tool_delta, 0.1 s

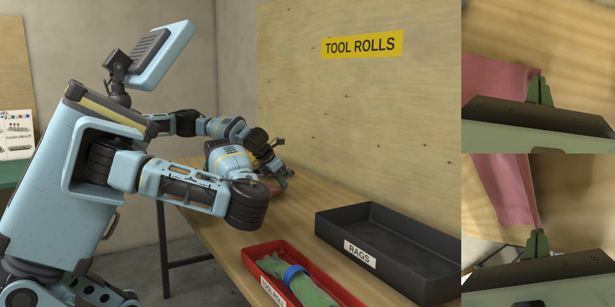R -68 435 1187, -11 86 49, 34 50 -80, 2. L 184 438 1302, 49 84 22, 38 2 -93, 2. Base. Camera 501, -1 24 97, 100 2 0

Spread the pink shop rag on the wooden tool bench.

R500527502497500500498 L493523513501499501499 B500500500
